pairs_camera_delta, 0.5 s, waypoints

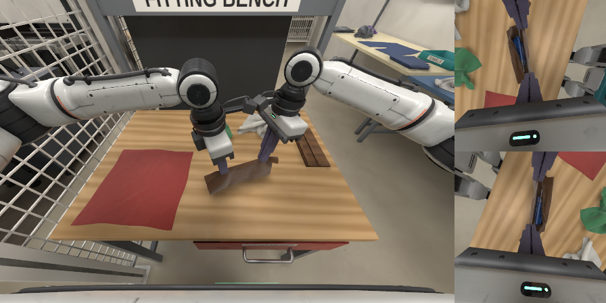R 113 16 475, -13 69 71, -34 -70 62, 2. L -12 50 447, 13 62 77, 34 71 -62, 2. Base. Head 0 49. Camera 1375, 0 -66 -75

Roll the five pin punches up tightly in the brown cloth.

R: position x=-18 y=-35 z=+35 rotation rx=+0.0 ry=-0.3 rz=+0.2 grip=-2 | L: position x=-17 y=-36 z=+35 rotation rx=+0.1 ry=+0.0 rz=+0.0 grip=-2 | base forward=+0 left=+0 turn_left=+0.0 | head pan=+0.0 tilt=-0.1
